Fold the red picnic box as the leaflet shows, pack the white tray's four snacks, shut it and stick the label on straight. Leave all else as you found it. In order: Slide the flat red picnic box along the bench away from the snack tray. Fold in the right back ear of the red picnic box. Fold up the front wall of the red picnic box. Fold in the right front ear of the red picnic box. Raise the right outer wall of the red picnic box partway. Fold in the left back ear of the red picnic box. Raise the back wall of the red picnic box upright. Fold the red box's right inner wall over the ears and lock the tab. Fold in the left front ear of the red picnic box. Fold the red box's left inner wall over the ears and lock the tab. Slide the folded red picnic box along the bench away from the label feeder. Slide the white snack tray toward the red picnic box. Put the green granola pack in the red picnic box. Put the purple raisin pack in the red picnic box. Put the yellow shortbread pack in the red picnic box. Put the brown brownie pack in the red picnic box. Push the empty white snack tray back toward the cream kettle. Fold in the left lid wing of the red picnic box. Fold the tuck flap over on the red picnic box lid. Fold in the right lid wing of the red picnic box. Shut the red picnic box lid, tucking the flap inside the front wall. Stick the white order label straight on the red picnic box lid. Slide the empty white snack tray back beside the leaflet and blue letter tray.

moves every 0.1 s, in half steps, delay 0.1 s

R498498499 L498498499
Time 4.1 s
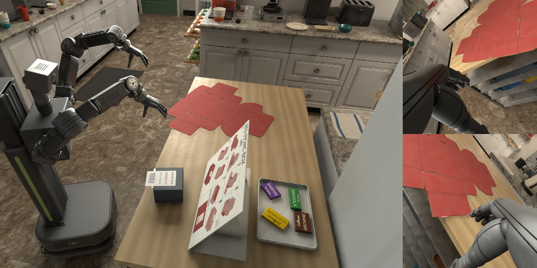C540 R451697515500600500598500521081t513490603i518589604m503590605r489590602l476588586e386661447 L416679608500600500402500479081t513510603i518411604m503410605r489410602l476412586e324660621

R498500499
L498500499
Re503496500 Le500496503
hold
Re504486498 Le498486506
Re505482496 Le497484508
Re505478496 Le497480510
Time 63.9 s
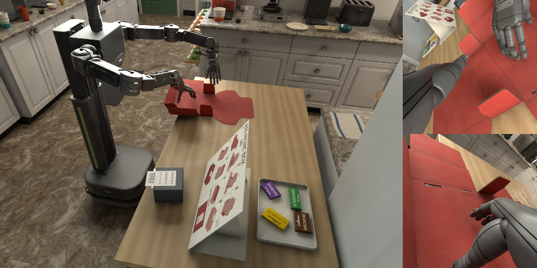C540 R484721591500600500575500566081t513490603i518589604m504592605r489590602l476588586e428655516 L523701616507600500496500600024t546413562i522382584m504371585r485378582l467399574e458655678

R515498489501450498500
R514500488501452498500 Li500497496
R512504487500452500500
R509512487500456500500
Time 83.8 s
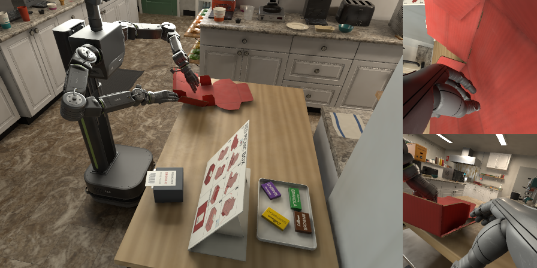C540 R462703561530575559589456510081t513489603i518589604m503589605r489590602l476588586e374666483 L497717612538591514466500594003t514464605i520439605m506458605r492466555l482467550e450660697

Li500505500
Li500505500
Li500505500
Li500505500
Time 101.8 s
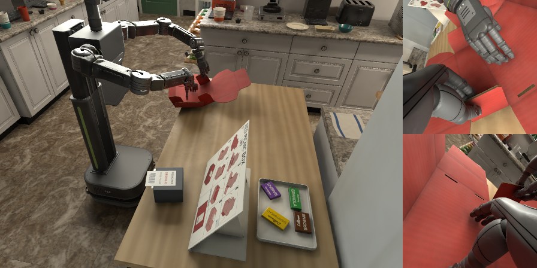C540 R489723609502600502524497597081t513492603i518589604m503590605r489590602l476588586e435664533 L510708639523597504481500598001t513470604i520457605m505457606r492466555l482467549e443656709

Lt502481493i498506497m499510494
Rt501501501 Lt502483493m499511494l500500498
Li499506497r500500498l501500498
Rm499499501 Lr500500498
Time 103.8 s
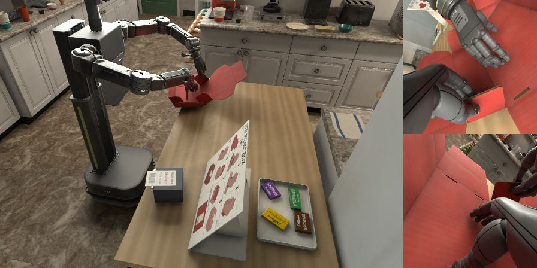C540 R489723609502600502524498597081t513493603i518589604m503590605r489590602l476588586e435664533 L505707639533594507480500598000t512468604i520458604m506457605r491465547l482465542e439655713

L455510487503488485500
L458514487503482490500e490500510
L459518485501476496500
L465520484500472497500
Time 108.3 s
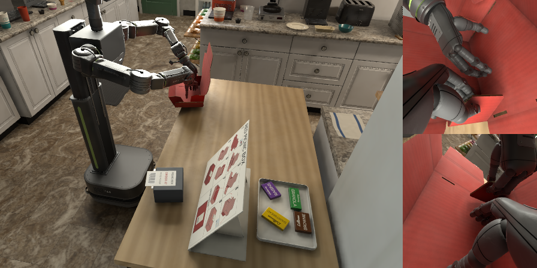C540 R489716606499600503529497596081t513492603i518589604m503592605r489590602l476588586e434658527 L494712635537591517459500591000t513468604i519458604m505458605r491464547l482465542e437657715

R477390429520540507500e455440408
R466412421521542508500t500499500e443458405
R458434415523542509500e430470400
R450454409524542508500e417480400
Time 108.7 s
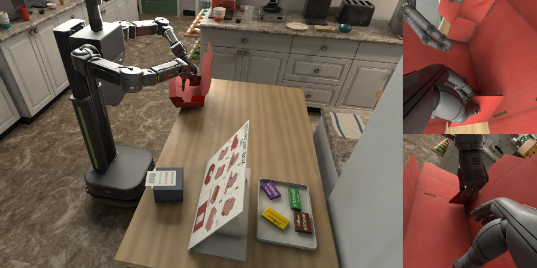C540 R486700597498599513548489587081t513490603i518589604m503590605r489590602l476588586e428651515 L494712635537591517459500591000t513468604i520458604m505458605r491464547l482465542e437657715

R444464407524542508500e407486403
R442468406524542508500e400490410
R440472405523542509500e392494417
R442476399523542509500e385500424
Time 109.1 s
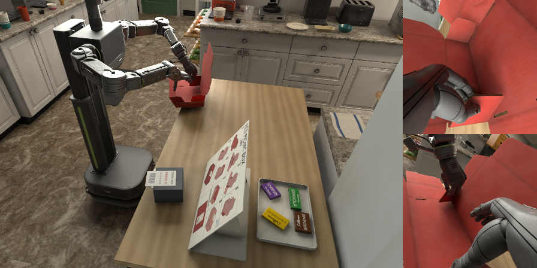C540 R477692580500596529570479568081t513489603i518589604m504590605r489590602l476588586e408647495 L494712635537591517459500591000t513468604i520458604m505458605r491464547l482465542e437657715

R448480391521540508500e379506432
R462490379515530506500e386510447 Le502500497
R476502369511520505500e399518459
R493514364e418522473 L499502502
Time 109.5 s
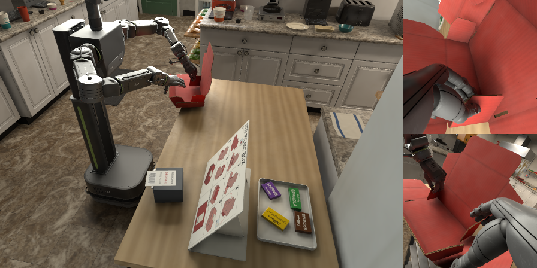C540 R469689564503592539583476551081t513489603i518589604m504590605r489590602l476588586e393648487 L494712634537591517459500591000t513468604i520458604m505458605r491464547l482465542e437657715

R503526366e441518482
R505546388500502500500e460520491
R505570418
R500592466
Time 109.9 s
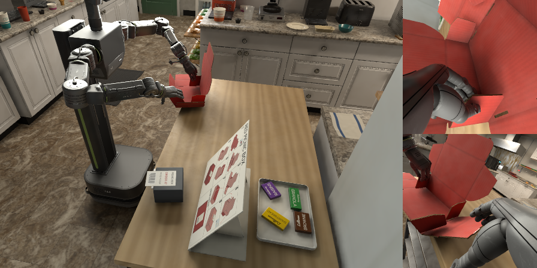C540 R469693543504591541585476546081t513489603i518589604m504590605r489590602l476588586e381651483 L494712634537591517459500591000t513468604i520458604m505458605r491464547l482465542e437657715

R499598509
R495568548
R493526571 Lt506479491m499512493
R490490582e530486507
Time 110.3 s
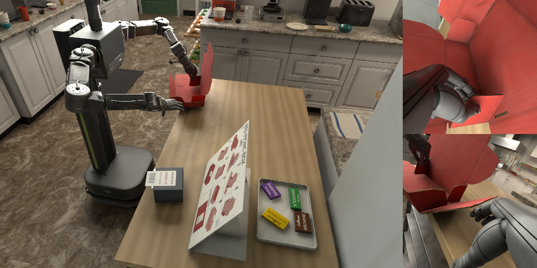C540 R469708542504591541585476546081t513489603i518589604m504590605r489590602l476588586e383656484 L494712634537591517459500591000t513468604i520458604m505458605r491464547l482465542e437657715

R492472583e536474509
R492468583
R492468583
R491470585 L496508499500496500500
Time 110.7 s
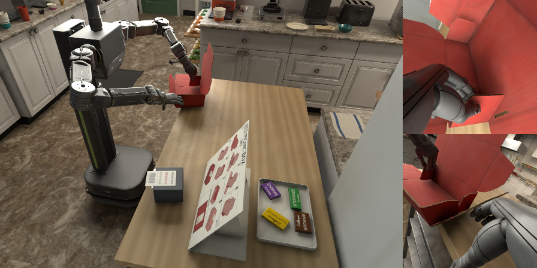C540 R468705554504591541586476546081t513489603i518589604m504590605r489590602l476588586e387653485 L494712635537591517459500591000t513468604i520458604m506458605r491464547l482465542e437657715

R492472583503500500500i500501500 L492514497500492500500
R493484571512506497500 L492520494500488500500
R493494557522512494500 L492522494500488500500
R492502546531516491500 L495518496
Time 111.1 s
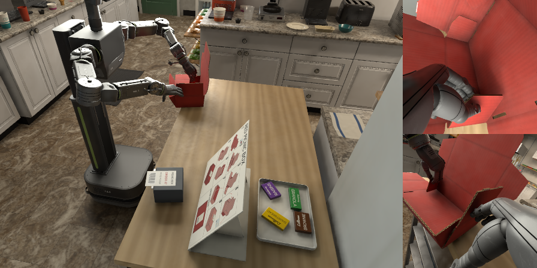C540 R467701568505590543586474544081t513489603i517589604m504590605r489590602l476588586e394652487 L493713634537591518455500589000t513468604i520458604m506458604r491464547l482465542e438659714

R491506543533518489500 L497514500
R492510541532518486500
R493514540531516485500i502502499
R493518540529516484500i503502499
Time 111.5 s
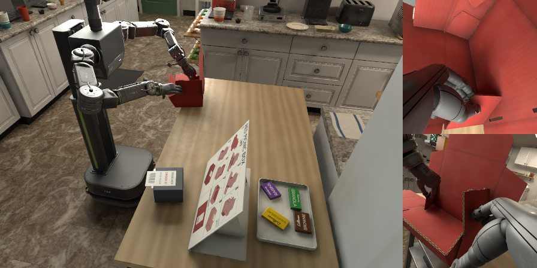C540 R466701574514582556588463531081t513489603i516588604m504590605r489590602l476588586e392661487 L492714633537591519453501588000t513468604i520458604m506459604r491464547l482465542e438660714

R496518536525514486500
R497514528517512490500i504503499
Ri504504499
R500506510i504504499
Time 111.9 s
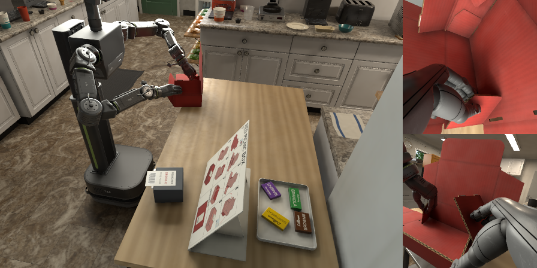C540 R466703580527570566586452516081t513489603i517588605m504590605r489590602l476588586e386680491 L492714633537591519453501588000t513468604i520458604m506459604r491464547l482465542e438660714

R501504506i503503499
hold
hold
R514502508497500500500i500499500
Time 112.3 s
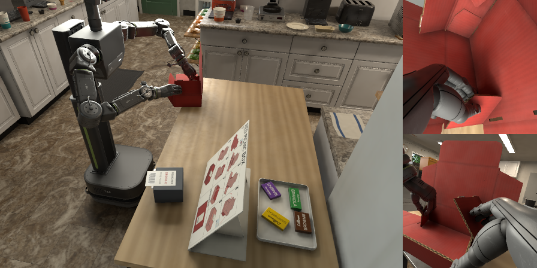C540 R466704581528569566586451515081t513489603i520591603m503590605r489590602l476588586e386681491 L492714633537591519453501588000t513468604i520458604m506459604r491464547l482465542e438660713

R527502510496502499500i499499500
R539504514493504500500i499499500
R542504513492506501500i499499500
R543504516492506501500m500499500
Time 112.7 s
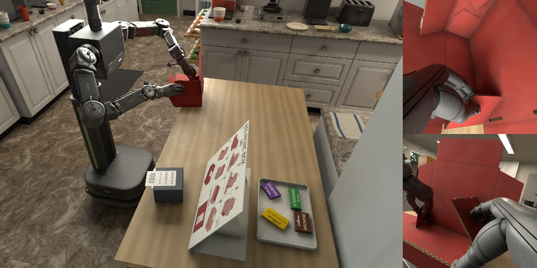C540 R470704582530570565586451514081t513488603i519591603m503590605r489590602l476588586e388682493 L492714633537591519453501588000t513468604i520458604m506459604r491464547l482465542e438660713

R541504515488506503500i499499500 Lt505478490m498510495
R534504517480502508500t499502500i499498500
R526504519469498515500t499502501i499497501e567444509
R517506517462494519500i499494502e572430510 Li497508496
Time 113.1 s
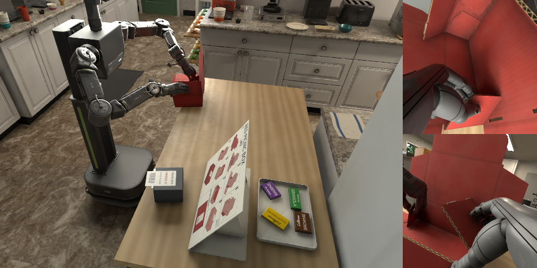C540 R476704584530575559587453515081t513489603i518589603m503590605r489590602l476588586e395682496 L492714633537591519453501588000t513468604i520458604m505459604r491464547l482465542e438660713

R511506515457492518500i499493503m500498501
R506508512454490516500i500493502
R503508510453488513500t501503501i500496501
R501508506455484512500
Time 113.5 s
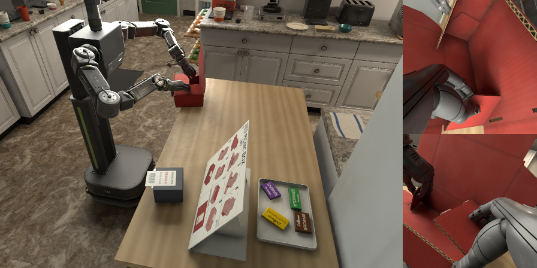C540 R478705586520589541590466528081t512488603i517583606m503590605r489590602l476588586e406672498 L492714633537591519453501588000t513468604i519457604m505459604r491464547l482465542e438660713

R499508502459480509500t501504501
R494508495464472509500t500503501
R490506490471464506500i501499500m501498501
R488504486478458504500m502497501
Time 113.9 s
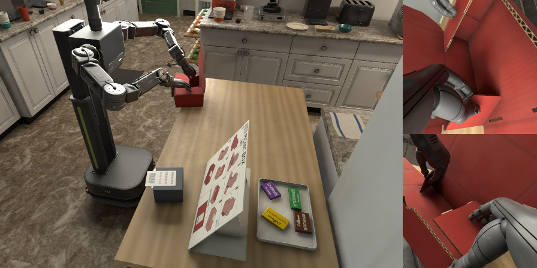C540 R477706585513597522587478545081t514491604i517582606m502592605r489590602l476588586e413664500 L492714633537591519453501588000t513468604i519457604m505459604r491464547l482465542e438660713

R487504483482456504500t499500500m502495501
R487502481483456503500i500498500e502458497
R487502481485458504500t499499499i500497501m501494501e501462496
R491500486489470502500t500498499i500496501m500494501e503472500 Lm499509495
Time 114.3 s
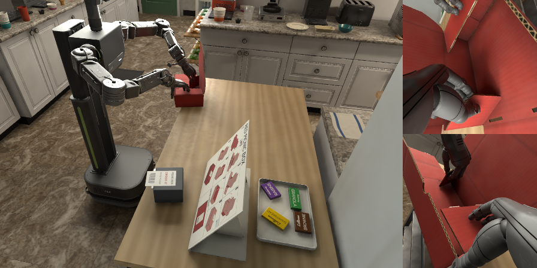C540 R475706582508599514573484567081t513491604i518582606m504592605r489590602l476588586e413657500 L492714633537591519453501588000t513468604i519457604m505459604r491464547l482465542e438660714

Rm500494501
Rt500499500i500498500
R498502499499498502500i500498500m499495501
hold
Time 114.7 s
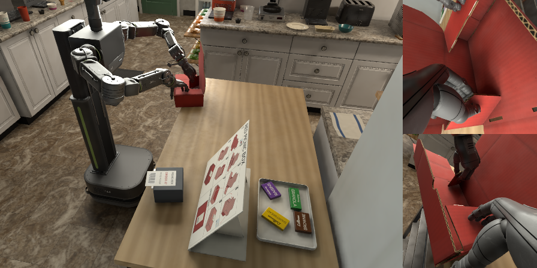C540 R475706581507599512566487574081t513489603i518581606m504590605r489590602l476588586e413654499 L492714633537591519453501588000t513468604i519458604m507459604r491464547l482465542e438660714

Ri499497501
Ri499497501
hold
Ri500499500
R501504496499492502500t500505501i500496500m500493500r500494500l500496502
R509502494497478500500t500511501i501493499m500489500r500489500l500492504
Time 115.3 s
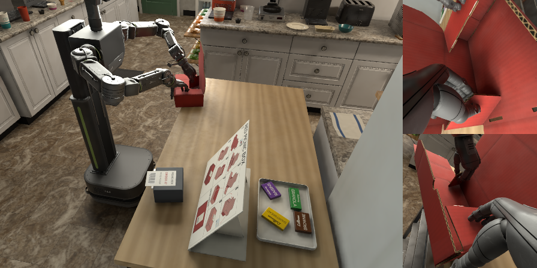C540 R475706581506599512565487574081t513490603i517580606m503589605r489590602l476588586e413654499 L492714633537591519453501588000t513468604i519458604m507459604r491464547l482465542e438660714

R516502492498466499500t500512501i501492499m500488500r500488500l500492504
R521500491500458497500t500512500i500492499m500487500r500488500l500494503
R523500492500456497500t500511500i500490500m500487500r500488500l501492502
R523500492498454496500t500512500i500488500m500488500r500488500l501490502
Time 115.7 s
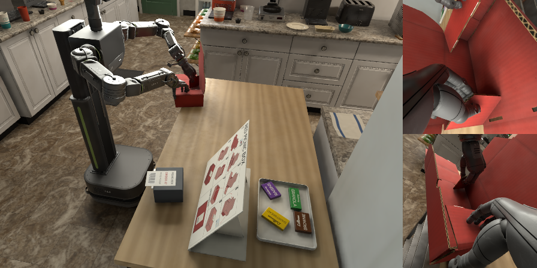C540 R477706581505599512553487584061t513503605i518571605m504580605r489577602l476580590e414654500 L492714633537591519453501588000t513468604i519458604m507459604r491464547l482465542e438660714

R522500494501454496500t500512500i500488500m499488500r500488500l500489501
R518502496502456497500t500511500i500494500m499488500r500488500l500488500
R517502497506458499500t500509500i499493500m500488500r500495500l500489500
R517504500507460500500t500503500m500490500r500495500l500496500e525522533
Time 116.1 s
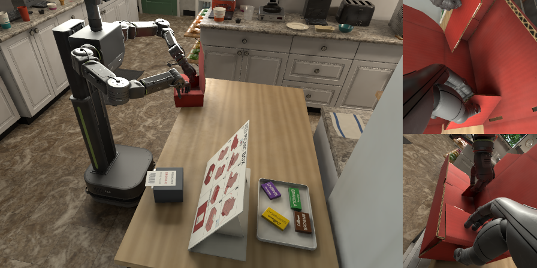C540 R480706580504599514529485595035t513517605i518561606m503567605r490562602l477565592e418659504 L492714633537591519453501588000t513468604i519458604m507459604r491464547l482465542e438660714

R518504499508460499500t500498500m500495500l500497500e529516536
R519504501508460499500m500494500e529518541
R514502501508466499500t500508498i500496498m500498499e526516536 Lt504478490m497510495
R512502501t502521494i500489496m500496498
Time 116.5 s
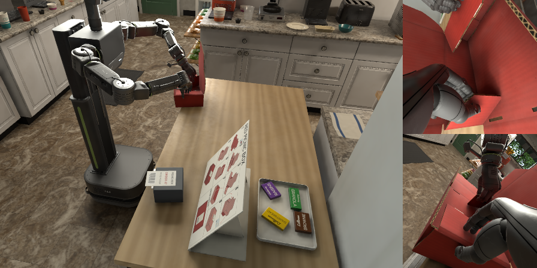C540 R483706580501598519506481598028t513518605i517557606m504560605r490558602l477559592e422662509 L492714633537591519453501588000t513468604i519458604m507459604r491464547l482465542e438660714

R506500499506492499500t503528490i500484495m500495498r500495500l500495500
R503500500506498499500t502524492i500486496
R503498502506500499500t501520494i499489497m500498500
R502498504504500501500t500513496i499493498m500502501
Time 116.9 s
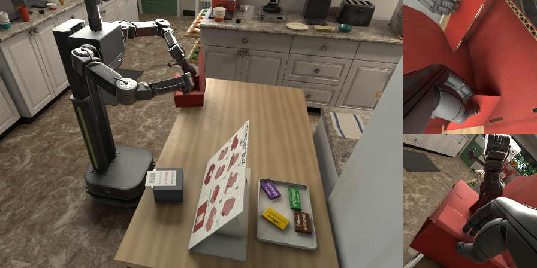C540 R484706580500597524498476597017t514524604i518553605m504555603r490553602l477555592e423664512 L492714633537591519453500588000t512468604i519457604m507459604r491464547l482465542e438660714

Rt499507498i499496499m500504501
R500496503500498500500t499504499i500498500
R502496501496498499500i500499500
R501496498491500499500t500504499i500501500m500502500
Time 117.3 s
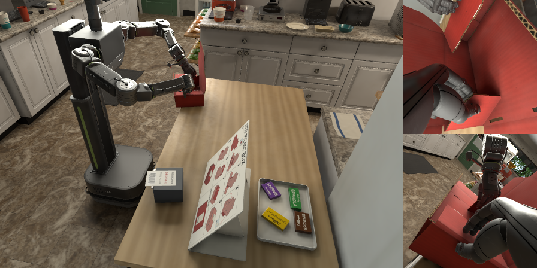C540 R485705580499597525497475597020t514522604i517552605m504558604r490553602l477554592e424664512 L492714633537591519453501588000t512468604i519457604m507459604r491464547l482465542e438660714

R501502498486500499500t499503499 Lt505478490i499507497m497511494
R502514501476500500500t499501500m500501501
R501528506468500499500t500503499i500498500m500499500r500499500l500499500
R501538506466500500500t500507499i500496500m500498500 Lm498510495
